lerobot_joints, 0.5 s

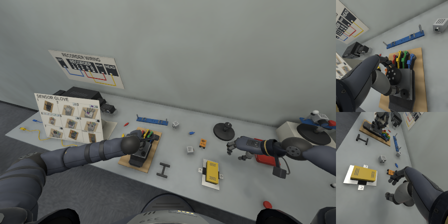R joints 61 97 -93 127 92 -28 -31, 340 -329 144, 0 -1 -100, 64 77 -1, 30, tips 15 24 125, 24 70 125, 7 70 125, -10 40 66, -21 39 60. L joints 42 44 -78 125 13 -92 92, 430 158 88, 0 0 -100, -96 -27 0, 62, tips 15 -8 124, 24 -85 125, 6 -85 126, -10 -40 66, -22 -40 59. Torso joints 799. Base. Head 0 48. Camera 129 1 689, 67 0 -74, 0 -100 0
{"right_j1.pos": 60.6, "right_j2.pos": 97.4, "right_j3.pos": -93.4, "right_j4.pos": 127.2, "right_j5.pos": 91.9, "right_j6.pos": -28.0, "right_j7.pos": -30.5, "right_grip.pos": 31, "right_thumb_x.pos": 15.3, "right_thumb_y.pos": 24.4, "right_thumb_z.pos": 124.5, "right_index_x.pos": 24.1, "right_index_y.pos": 69.6, "right_index_z.pos": 125.4, "right_middle_x.pos": 6.6, "right_middle_y.pos": 69.6, "right_middle_z.pos": 125.4, "right_ring_x.pos": -9.9, "right_ring_y.pos": 40.4, "right_ring_z.pos": 65.7, "right_little_x.pos": -21.2, "right_little_y.pos": 39.0, "right_little_z.pos": 59.8, "left_j1.pos": 41.5, "left_j2.pos": 44.4, "left_j3.pos": -77.6, "left_j4.pos": 124.8, "left_j5.pos": 12.6, "left_j6.pos": -91.5, "left_j7.pos": 91.8, "left_grip.pos": 65, "left_thumb_x.pos": 14.9, "left_thumb_y.pos": -8.4, "left_thumb_z.pos": 124.3, "left_index_x.pos": 24.0, "left_index_y.pos": -85.4, "left_index_z.pos": 125.5, "left_middle_x.pos": 5.9, "left_middle_y.pos": -85.4, "left_middle_z.pos": 125.5, "left_ring_x.pos": -9.6, "left_ring_y.pos": -40.3, "left_ring_z.pos": 66.0, "left_little_x.pos": -21.7, "left_little_y.pos": -39.6, "left_little_z.pos": 59.3, "t1.pos": 798.8, "forward.pos": 0.0, "left.pos": 0.0, "turn_left.pos": 0.0, "pan.pos": 0.0, "tilt.pos": 47.9}

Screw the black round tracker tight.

{"right_j1.pos": 60.6, "right_j2.pos": 97.4, "right_j3.pos": -93.4, "right_j4.pos": 127.2, "right_j5.pos": 92.0, "right_j6.pos": -28.0, "right_j7.pos": -30.6, "right_grip.pos": 32, "right_thumb_x.pos": 15.5, "right_thumb_y.pos": 24.0, "right_thumb_z.pos": 124.6, "right_index_x.pos": 24.1, "right_index_y.pos": 68.8, "right_index_z.pos": 125.4, "right_middle_x.pos": 6.6, "right_middle_y.pos": 69.6, "right_middle_z.pos": 125.4, "right_ring_x.pos": -10.0, "right_ring_y.pos": 40.3, "right_ring_z.pos": 65.3, "right_little_x.pos": -21.5, "right_little_y.pos": 39.7, "right_little_z.pos": 59.0, "left_j1.pos": 41.6, "left_j2.pos": 44.5, "left_j3.pos": -77.7, "left_j4.pos": 124.9, "left_j5.pos": 12.5, "left_j6.pos": -91.2, "left_j7.pos": 91.5, "left_grip.pos": 50, "left_thumb_x.pos": 15.0, "left_thumb_y.pos": -11.5, "left_thumb_z.pos": 124.4, "left_index_x.pos": 24.0, "left_index_y.pos": -75.7, "left_index_z.pos": 125.5, "left_middle_x.pos": 5.8, "left_middle_y.pos": -76.7, "left_middle_z.pos": 125.6, "left_ring_x.pos": -9.6, "left_ring_y.pos": -40.4, "left_ring_z.pos": 65.6, "left_little_x.pos": -21.4, "left_little_y.pos": -39.6, "left_little_z.pos": 58.6, "t1.pos": 798.8, "forward.pos": 0.1, "left.pos": 0.0, "turn_left.pos": 0.0, "pan.pos": 0.0, "tilt.pos": 47.9}
